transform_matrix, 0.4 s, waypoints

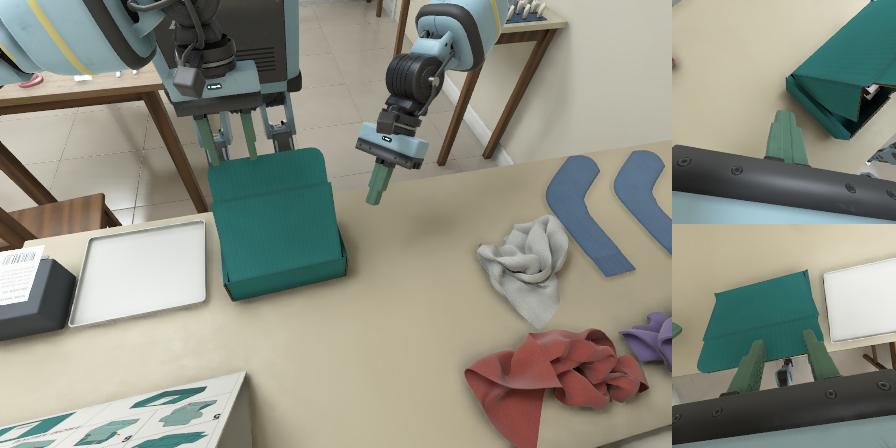R 451 -4 271, 22 1 -98, 1 -100 0, 44. L 491 219 157, 44 -38 -81, -79 -59 -16, 0. Base. Camera 869 43 627, -57 16 -80, 24 97 2
right matrix: 0.975 0.014 0.221 0.451 0.013 -1.000 0.006 -0.004 0.221 -0.003 -0.975 0.271; gripper: 0.044
left matrix: 0.423 -0.791 0.443 0.491 -0.713 -0.592 -0.376 0.219 0.559 -0.156 -0.814 0.157; gripper: 0.000
base: 0.000 0.000 0.000

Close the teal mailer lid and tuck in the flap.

right matrix: 0.978 0.012 0.208 0.439 0.011 -1.000 0.008 0.036 0.208 -0.006 -0.978 0.236
left matrix: 0.265 -0.947 0.183 0.551 -0.884 -0.314 -0.346 0.200 0.385 -0.070 -0.920 0.142; gripper: 0.004
